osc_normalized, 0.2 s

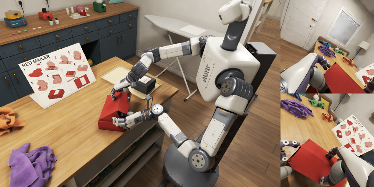R 575 29 963, -5 0 -100, 99 -13 -5, 67, tips 13 5 125, 24 87 125, 6 87 126, -10 40 66, -21 39 60. L 592 142 926, 87 -38 -32, -44 -89 -14, 33, tips 14 -20 123, 24 -68 125, 6 -68 125, -10 -40 63, -22 -40 56. Base. Camera 512 856 1683, -4 -77 -63, -100 1 5

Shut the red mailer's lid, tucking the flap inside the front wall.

[0.000, 0.000, 0.000, 0.000, 0.000, 0.000, -0.05, -0.006, 0.043, -0.003, 0.000, -0.024, 0.000, 0.002, -0.019, -0.008, 0.002, -0.001, -0.009, -0.002, 0.000, -0.013, -0.040, 0.028, 0.005, 0.000, 0.000, 0.000, 0.27, 0.001, -0.004, 0.008, 0.000, 0.000, 0.000, 0.000, 0.000, 0.000, 0.000, 0.000, 0.000, -0.002, 0.003, 0.013, 0.000, 0.000, 0.000]
